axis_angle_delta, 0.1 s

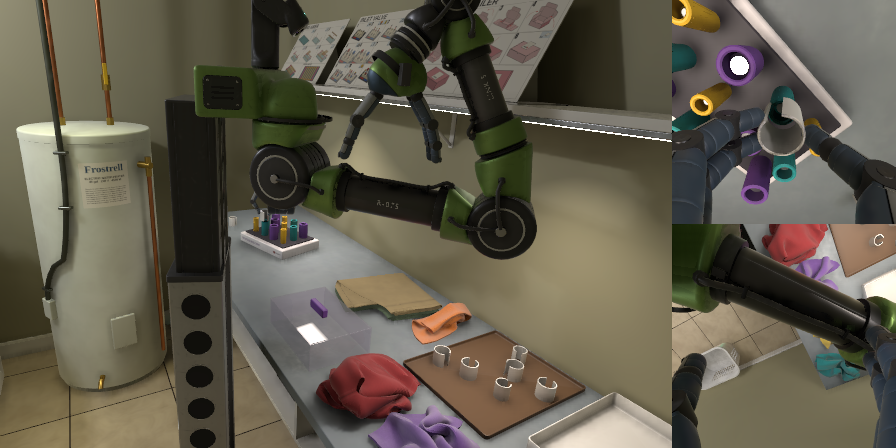R 233 -342 1480, 0 0 -100, 100 0 0, 126, tips 0 -75 146, 12 74 147, -12 74 147. L 27 847 1013, 0 0 -100, -98 19 -1, 29, tips 0 23 145, 12 -24 146, -12 -23 146. Base. Camera 37 -1031 1590, 15 94 -32, 99 -15 5

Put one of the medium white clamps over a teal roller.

right position: 0.0 0.0 0.0
left position: 0.1 0.0 -0.2; gripper: 1.4; thumb: 0.0 -1.0 -0.4; index: 0.0 1.0 -0.3; middle: 0.0 0.9 -0.2
base: 0.0 0.0 0.0
